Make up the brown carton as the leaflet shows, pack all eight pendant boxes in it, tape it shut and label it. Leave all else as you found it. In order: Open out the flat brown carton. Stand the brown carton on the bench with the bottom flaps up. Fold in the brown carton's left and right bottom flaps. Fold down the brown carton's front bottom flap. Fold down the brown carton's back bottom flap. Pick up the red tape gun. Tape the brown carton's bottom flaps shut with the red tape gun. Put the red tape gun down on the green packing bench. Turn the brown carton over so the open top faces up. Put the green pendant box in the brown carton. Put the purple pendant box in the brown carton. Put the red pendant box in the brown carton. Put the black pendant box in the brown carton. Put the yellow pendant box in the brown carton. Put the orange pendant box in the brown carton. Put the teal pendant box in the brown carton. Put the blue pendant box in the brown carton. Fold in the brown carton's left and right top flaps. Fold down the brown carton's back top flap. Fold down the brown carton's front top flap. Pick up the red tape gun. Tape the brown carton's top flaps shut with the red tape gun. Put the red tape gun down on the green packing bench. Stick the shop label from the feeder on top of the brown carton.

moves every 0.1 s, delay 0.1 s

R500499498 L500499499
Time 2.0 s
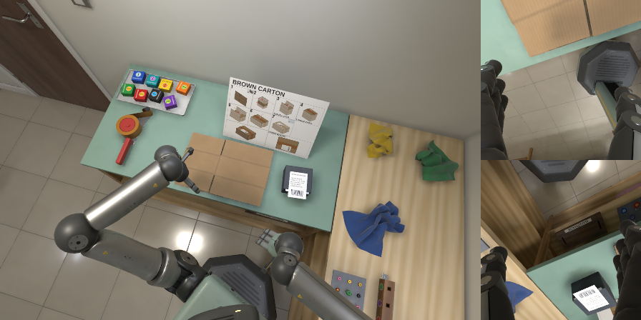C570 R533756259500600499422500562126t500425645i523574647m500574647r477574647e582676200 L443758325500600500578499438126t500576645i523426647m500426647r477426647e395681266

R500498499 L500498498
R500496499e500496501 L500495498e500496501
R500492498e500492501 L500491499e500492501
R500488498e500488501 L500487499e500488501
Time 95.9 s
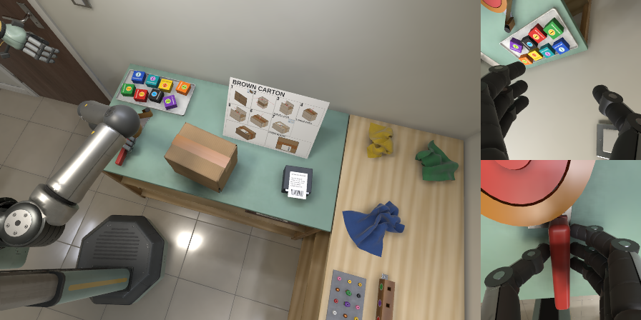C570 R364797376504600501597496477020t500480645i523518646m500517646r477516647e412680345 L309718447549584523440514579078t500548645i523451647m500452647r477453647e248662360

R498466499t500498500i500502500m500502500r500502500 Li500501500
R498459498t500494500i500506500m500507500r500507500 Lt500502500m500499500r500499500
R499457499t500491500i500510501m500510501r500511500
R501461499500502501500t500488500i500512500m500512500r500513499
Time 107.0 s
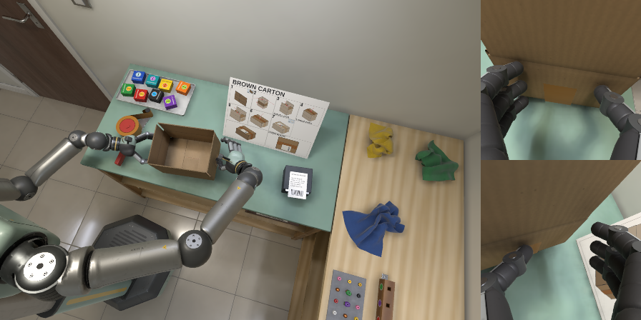C570 R480775361449556566545452575068t500457645i523543647m500543646r477543647e466699258 L406783365591541498495507400079t500550645i523449647m500452647r477452647e284765317

R490514503 L504512497493499503500i500507500
R490514502500500502500 L504512498
R490512502t500491501 L504512498
R491509502 L504511498
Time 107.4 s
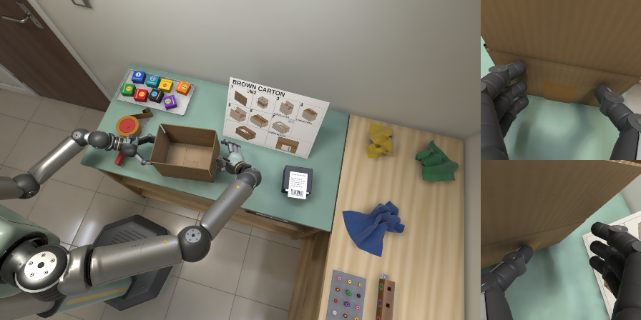C570 R480781362449556565545453576068t500457644i523543647m500543646r477543647e465702262 L406789364589545494496495400080t500550645i523453646m500452647r477452647e286764319

R491508503t500489501 L504507498i500503501
hold
Rt500488501 L504502498i500502501
Rt500487500 Li500501501
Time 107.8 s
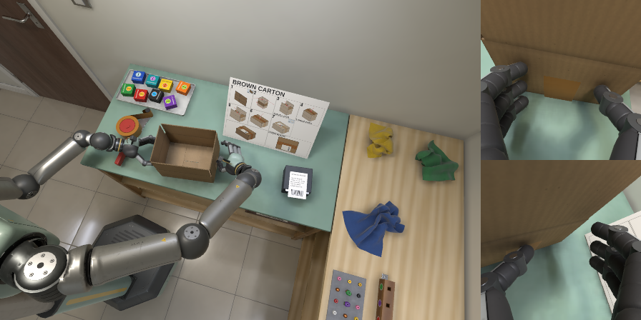C570 R479783362449556565545453576067t500458645i523543647m500543646r477543647e464704263 L406791364589545494496495400079t500549645i523454646m500452647r477452647e286764318

R492503502 L502501498t500497500m500502500r500502500
R500504501t500487500 L495502499t500496500i500502500
R509505499 L485503501t500492500i500504500m500504500r500504500
R522501497t500495500 L475501503t500490500i500505500m500505500r500505500
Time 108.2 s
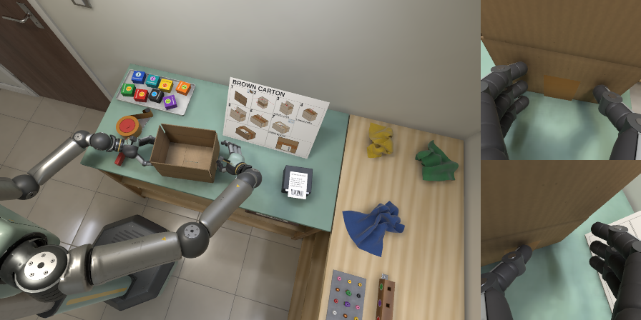C570 R480784362448556564545454576072t500452645i523543647m500543646r477543647e464704265 L405792364589545494496495400076t500548645i523454647m500453647r477453647e285764318

R526497496t500505500 L468497505502501500500t500502500i500498500m500501500r500499500
R516496496t500508500 L467489510508506501500m500498500r500498500
L479489509509507502500
L493494504504503501500r500499500
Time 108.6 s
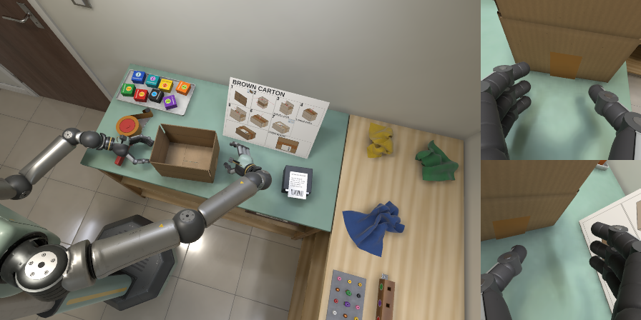C570 R489785361448555565546454576074t500451645i523543647m500543646r477543647e460707274 L393791367588546494493500400071t500544645i523456647m500456647r477455647e276764319

hold
hold
Rt500501500
L497498500
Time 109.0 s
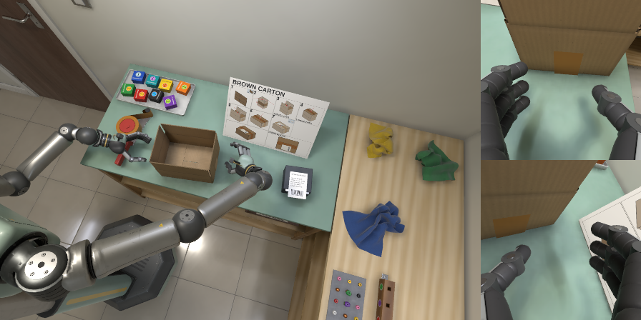C570 R489785361448555565546454576071t500454645i523543647m500543646r477543647e460707274 L391789368588547493490504401075t500547645i523454647m500454647r477454647e275764321

R497497498 L479486513512509501500
R497497496 L453470529528522504500
R497497496 L439464537533528505500e456462563
R496498497 L440470534531527504500e448451562
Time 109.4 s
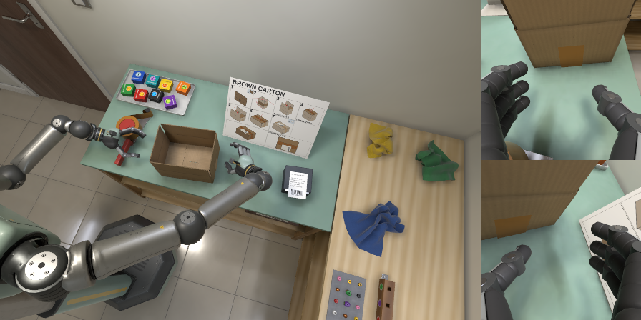C570 R489785360448555565546454576070t500455645i523543647m500543646r477543647e460706273 L382783374585551490475523406075t500547645i523454647m500454647r477454647e269759331

R497498497500501500500 L442476529528526503500e446443554
R497498496 L442481527526526503500e450438544
R498498495 L442485526525525503500e457438533
R498498496 L441489525524524503500e466446522
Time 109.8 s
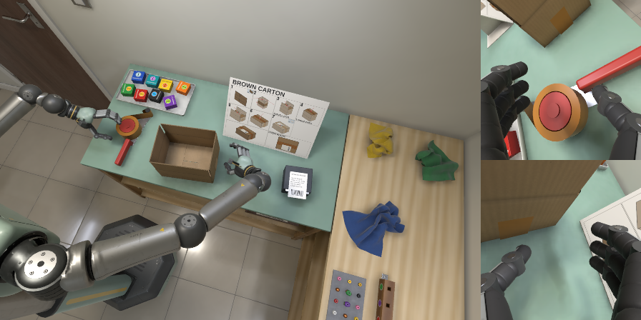C570 R489784359449555566547454575070t500455645i523543647m500543646r477543647e462706270 L356773388576562482441556442075t500547645i523454647m500454647r477454647e245736354

R498498496 L438492526523524504500e473452515
R497498497 L439496524521524504500e479457510
R498499497 L439499522521524504500e481459506
R498499497 L438502520520523504500e484464504
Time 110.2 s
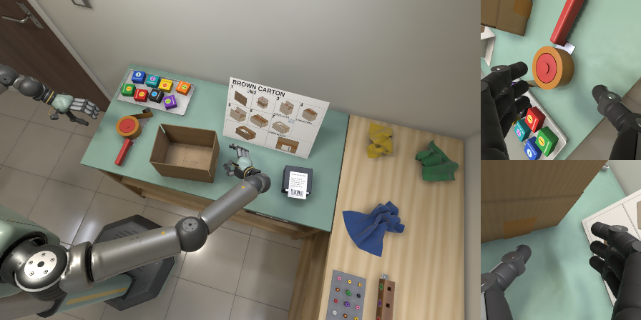C570 R488784358449555566547454575070t500455645i523543647m500543646r477543647e463705267 L329770400566572480425565488075t500547645i523454647m500454647r477454647e231714360

R498498496 L438504519518522505500e488470502
R498498496 L438507517518521506500e490477501
R499499496 L438510515517521506500e490478498
R498499497 L439512514516520507500e492483498
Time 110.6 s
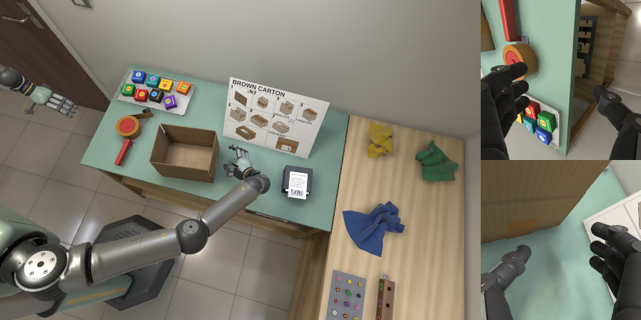C570 R488784357449555566547454575070t500455645i523543647m500543646r477543647e463705266 L301772409554582482424557532075t500547645i523454647m500454647r477454647e223700360

R498498497 L447511512513516507500e494489496
R498499496 L457510507510513506500e496495499
R499499497 L473506503506508504500
L491502501
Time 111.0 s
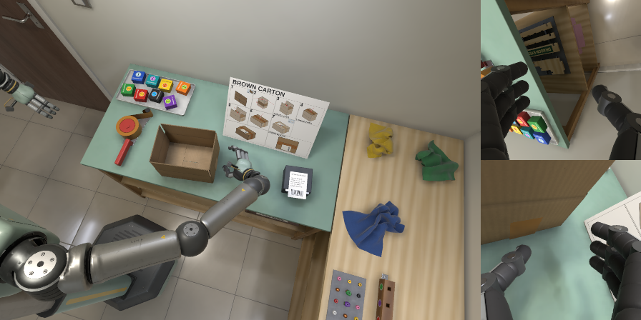C570 R487784356449555566547454575070t500455645i523543647m500543646r477543647e464704264 L277778414542590487432541560075t500547645i523454647m500454647r477454647e219694357

L499500500
hold
hold
hold
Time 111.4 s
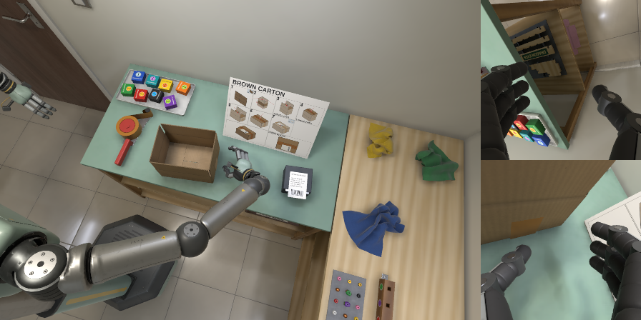C570 R487784356449555566547454575070t500455645i523543647m500543646r477543647e464704264 L275778415540591487432539563075t500547645i523454647m500454647r477454647e219694357

L500499498
R500499497 L501499498
L502499498
L501499498
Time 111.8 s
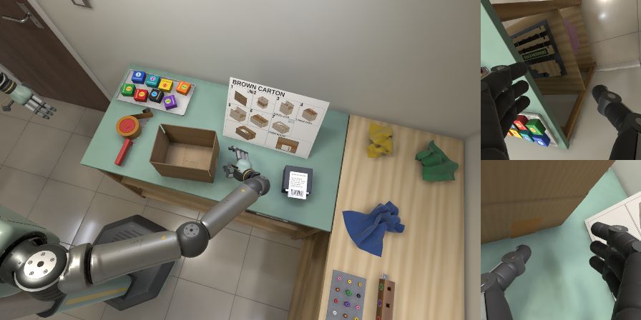C570 R488784355449555566547454575070t500455645i523543647m500543646r477543647e464704264 L275778415540591487432539562075t500547645i523454647m500454647r477454647e219694357

hold
hold
B500500498
B501501491
B503502480
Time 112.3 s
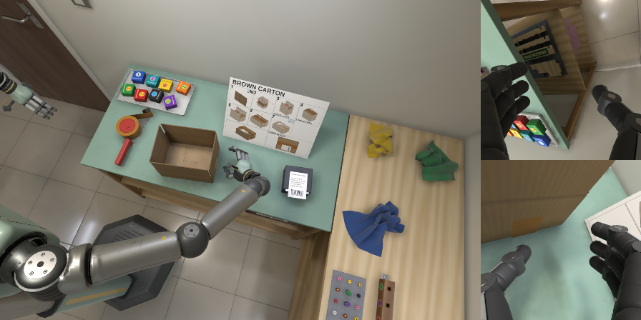C570 R488784355449555566547454575070t500455645i523543647m500543646r477543647e464704264 L276778415540591487433539563075t500547645i523454647m500454647r477454647e219694357

B506504467
B508505455
B509506445
B511507436
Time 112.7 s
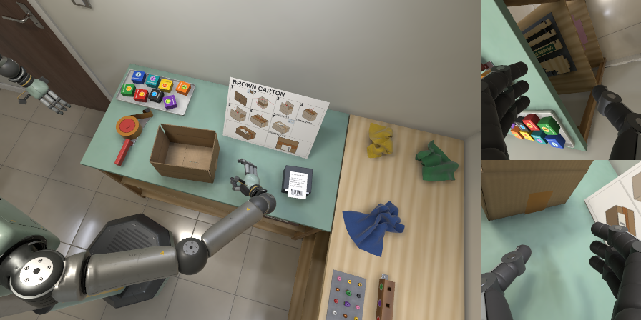C570 R498784338457556571555454569070t500455645i523543647m500543646r477543647e464704253 L295778422539591483440539570075t500547645i523454647m500454647r477454647e229694369

B512507430
B512507428
B512507427
L500499499501500500500 B512508428
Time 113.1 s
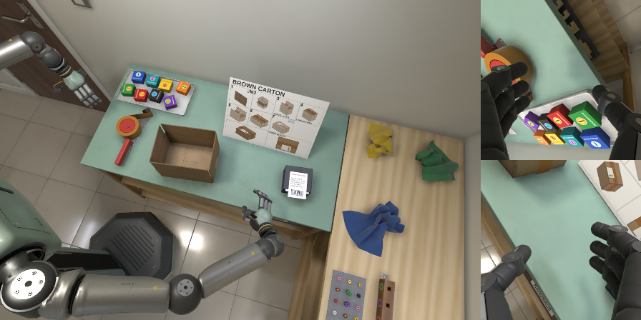C570 R512784304473556579569454556070t500455645i523543647m500543646r477543647e461704229 L332778430534591475457539581075t500547645i523454647m500454647r477454647e255694392

L499499499 B512507429
B511507435
B509506442
B507505453
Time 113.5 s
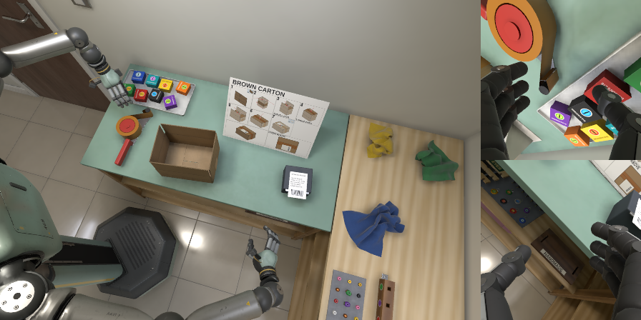C570 R519784269490555583579454540070t500455645i523543647m500543646r477543647e452704206 L368778430528591469475538589075t500547645i523454647m500454647r477454647e286694409

B506503465
B504503476
B502501489
hold
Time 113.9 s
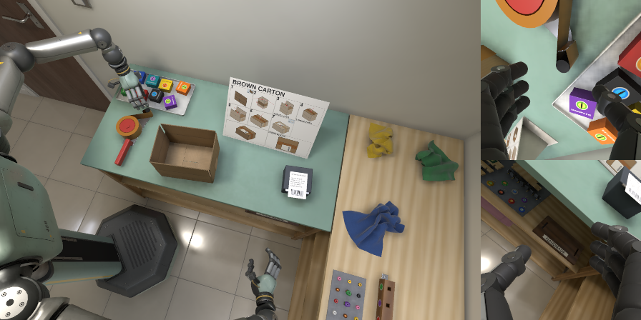C570 R519784252499555583583454532070t500455645i523543647m500543646r477543647e445704194 L385778427525591466484538591075t500547645i523454647m500454647r477454647e304694416

hold
hold
hold
hold
L488503513504504500500
